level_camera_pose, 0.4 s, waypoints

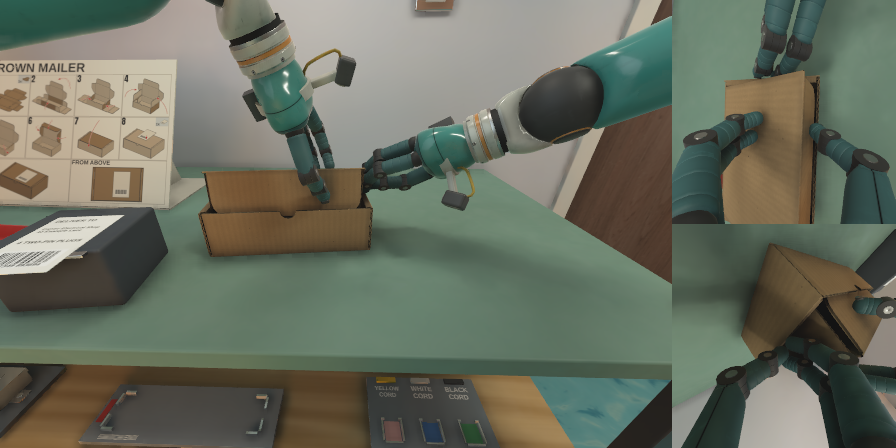R 56 137 401, -76 50 42, -65 -54 -53, 0, tips 0 -3 145, 12 10 146, -12 4 147. L -21 115 363, 31 90 31, 6 31 -95, 53, tips 0 36 145, 12 -31 146, -12 -37 146. Base. Head -7 28. Camera 222, 0 47 88, 100 0 0
R514534350424550542435446447000t500500500i500500500m500500500 L495529341531590531506531405053t500500500i500500500m500500500 B500500500 E500500

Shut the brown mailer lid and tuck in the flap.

R513538350425552541434447447001t500502499i500493500m500497499 L495531340532591527507526404037t500497499i500498500m500505500
